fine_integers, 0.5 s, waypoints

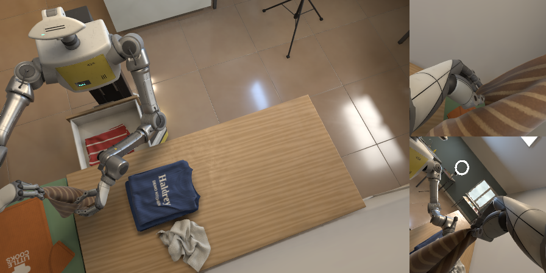R 668 -232 1393, 9 54 -84, -29 82 50, 0, tips 17 40 135, 24 52 135, 7 53 136, -12 51 131. L 714 -191 1178, 2 -100 -7, -100 -2 0, 15, tips 16 -35 134, 25 -68 135, 7 -64 135, -11 -66 132. Base. Camera 1023 256 2459, -31 12 -94, 34 94 0
66794,-23232,139272,-3783,28347,8200,0,1667,3983,13529,2446,5245,13517,686,5350,13635,-1158,5098,13124,71422,-19120,117803,12807,-12505,11898,1496,1597,-3487,13416,2465,-6775,13510,662,-6431,13492,-1149,-6580,13154,0,0,0

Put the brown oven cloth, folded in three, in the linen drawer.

66787,-23225,139286,-3787,28350,8192,0,1955,6625,12457,2114,3888,12925,596,4551,13224,-1159,5092,13124,71685,-19148,117836,12811,-12503,11896,24,1756,-4249,13414,2467,-6017,13516,661,-5546,13505,-1149,-5619,13161,20,-3,4
